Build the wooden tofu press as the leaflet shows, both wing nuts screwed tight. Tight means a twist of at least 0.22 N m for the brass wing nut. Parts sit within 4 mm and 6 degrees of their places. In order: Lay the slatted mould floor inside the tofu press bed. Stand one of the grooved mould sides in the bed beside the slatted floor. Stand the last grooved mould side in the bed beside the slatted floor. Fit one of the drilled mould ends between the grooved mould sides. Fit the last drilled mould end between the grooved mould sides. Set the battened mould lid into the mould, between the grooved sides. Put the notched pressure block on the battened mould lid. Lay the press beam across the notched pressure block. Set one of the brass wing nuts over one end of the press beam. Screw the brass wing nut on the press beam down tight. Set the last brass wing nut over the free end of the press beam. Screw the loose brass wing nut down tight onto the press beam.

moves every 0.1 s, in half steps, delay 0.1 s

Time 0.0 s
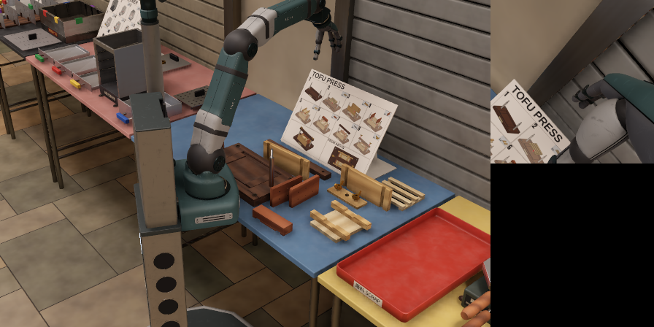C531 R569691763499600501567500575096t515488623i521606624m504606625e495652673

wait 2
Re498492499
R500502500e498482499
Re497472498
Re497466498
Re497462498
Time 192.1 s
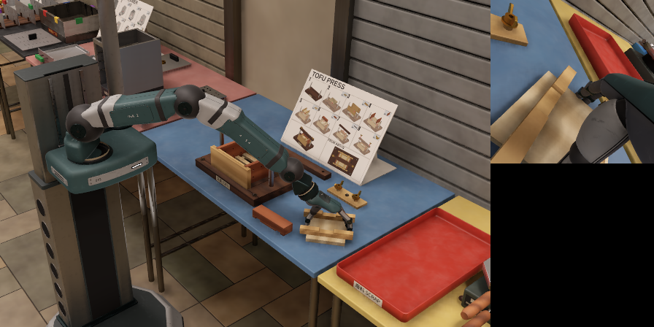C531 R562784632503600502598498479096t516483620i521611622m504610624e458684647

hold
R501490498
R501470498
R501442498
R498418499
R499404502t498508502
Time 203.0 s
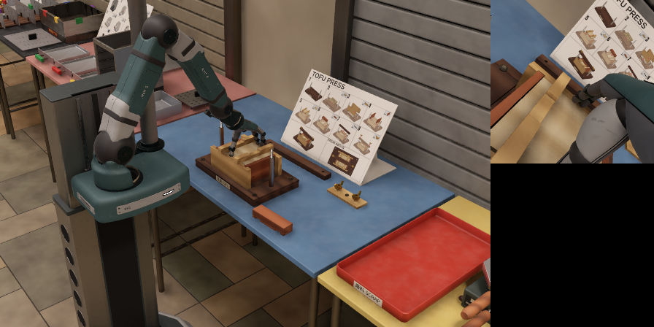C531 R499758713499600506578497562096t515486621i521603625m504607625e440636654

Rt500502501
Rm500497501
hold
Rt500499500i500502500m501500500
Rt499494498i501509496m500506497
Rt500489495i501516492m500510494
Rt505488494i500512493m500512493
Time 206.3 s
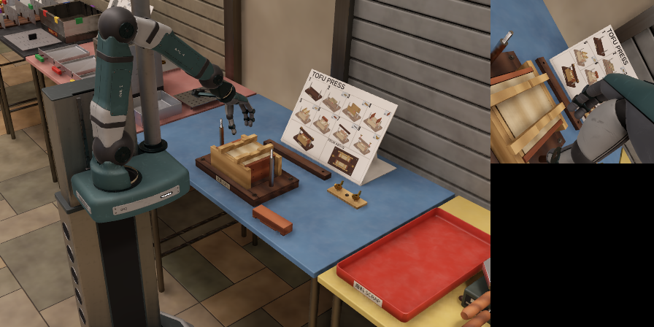C531 R496729693515598488562500579058t515510624i521584626m504583626e417624632

B500500441
B500500452
B500500468
B502500488
R499500502 B511500499
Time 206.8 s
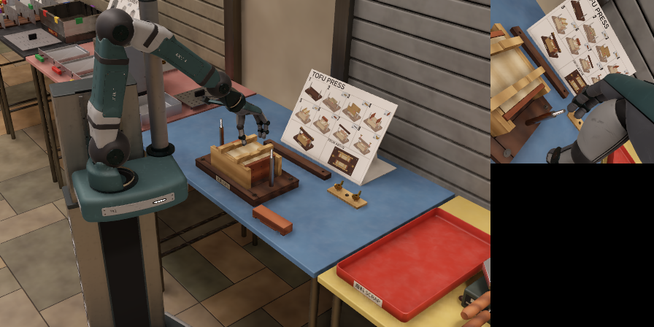C531 R504729676513598485574500567058t515510624i521583626m504583626e416624628

B526500502
B541500501
B552500500
B558500500
B557500500
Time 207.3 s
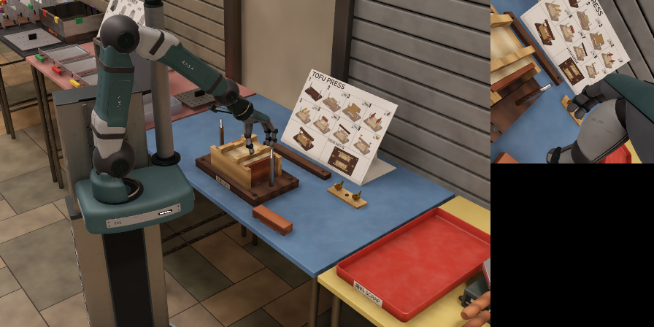C531 R512729657513598485574500567058t515510624i521583626m504583626e424624609

B550500500
B538500500
B523500500
hold
hold
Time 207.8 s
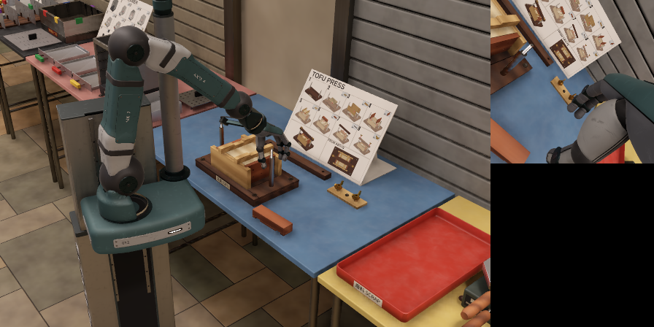C531 R519729641512598486574500567058t515510624i521583626m504583626e431624593

hold
hold
hold
hold
hold
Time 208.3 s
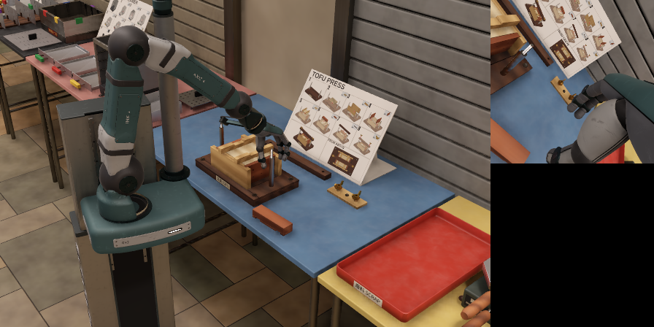C531 R519729641513598486574500567058t515510624i521583626m504583626e430624593

R500520500
R500544500
R500570500
R499584502
R497594500
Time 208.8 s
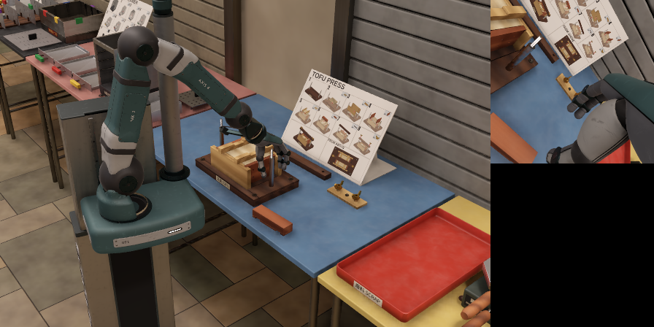C531 R519739641512598485574501567058t515510624i521583626m504583626e436625596

R497594500
R498594499
R498590499
R497578500
R499558502
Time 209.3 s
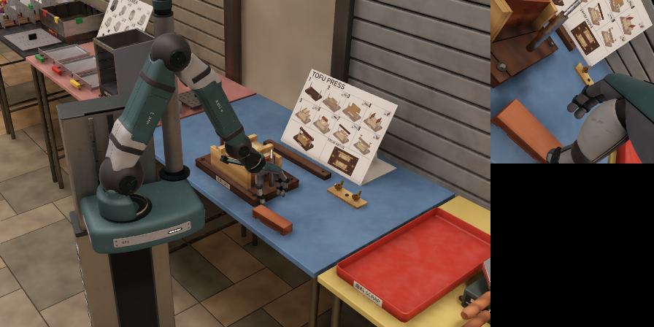C531 R518763641512598485574501567058t515510624i521583626m504583626e453633605

R499530502
hold
R498500499
hold
R500504500
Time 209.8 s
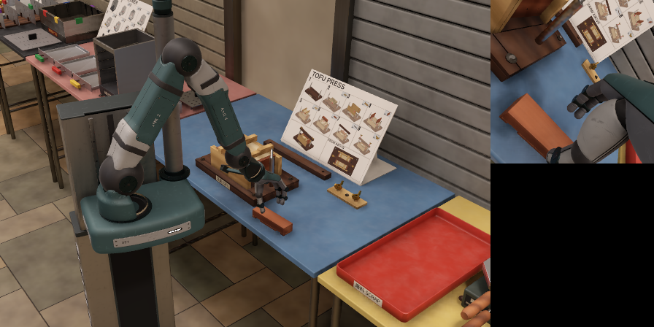C531 R518769641513598486574500567058t515510624i521583626m504583626e460637609

R503530500
R503558500
R501560498
R501544498
R498522499
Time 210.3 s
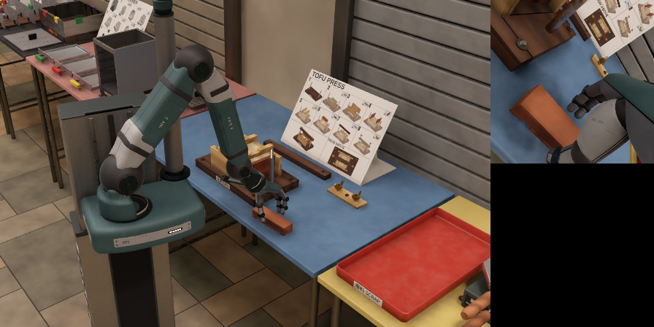C531 R519780641512598485574501567058t515510624i521583626m504583626e468644613

hold
hold
Rt500505500i500496500m500495500
hold
Ri500496500m500494500
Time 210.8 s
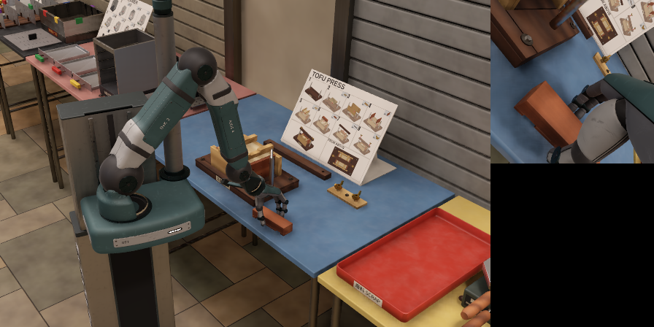C531 R518781641513598486574500567052t515513625i521580626m504580626e469645614

Rt500504500i500495500m500494500
Rt500504500i500495500m500494500
Rt500504500i500494500m500494500
Rt500504500i501494500m500494500
Rt500504500i501494500m500494500
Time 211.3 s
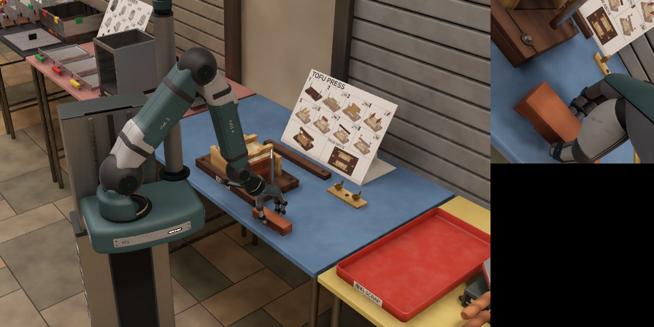C531 R518781641513598486574500567040t515518625i521574626m504572626e469645614

Rt500499500i500493500m500499500
Rt500501500i500498500m500498499
Rt500508499i500496499m500497499
Rt501515497i500494498m500495498
Rt501519496i499490497m500494498
hold
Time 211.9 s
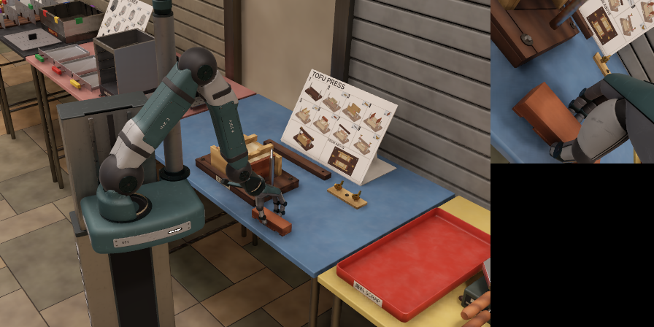C531 R518781641513598486574500567035t515519624i521569626m504570626e469645614

Ri499489498m500492498
hold
Ri500489497
R500496500
R501482498
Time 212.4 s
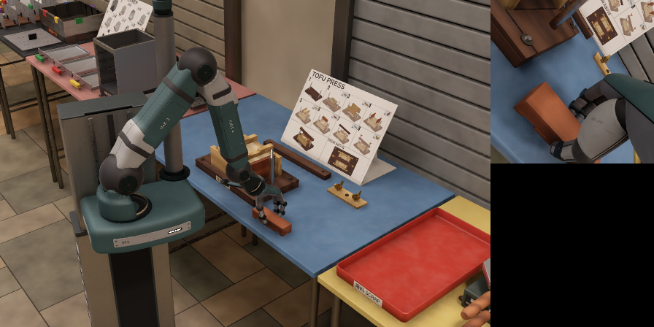C531 R518781641513598486574500567035t515519624i521569626m504569626e468644614

R506462495
R516440485500504500500
R526424474500508500500
R532416469500510500500
R534414468500512500500
